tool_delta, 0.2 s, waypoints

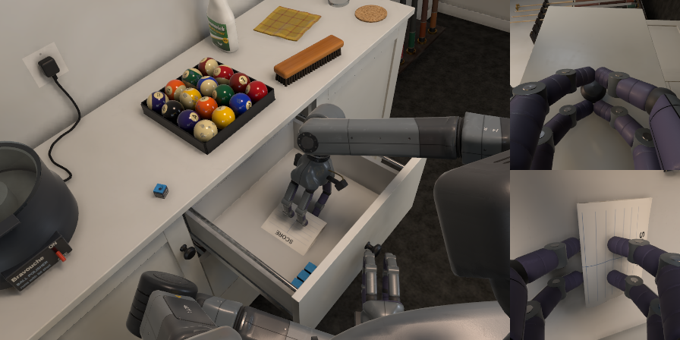R 38 923 650, -21 95 -23, -64 -31 -70, 29, tips 22 -24 176, 22 24 176, -22 24 176, -22 -24 176. L 191 870 469, 14 0 99, 0 100 0, 0, tips 22 8 175, 22 -9 176, -22 -10 176, -22 8 176. Camera 952, -7 75 66, 100 10 0

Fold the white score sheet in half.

R501485490517500503502t500500500i500501500m500501500r500499500 L509498504500503500500t500497499i500503499m500507497r500494498
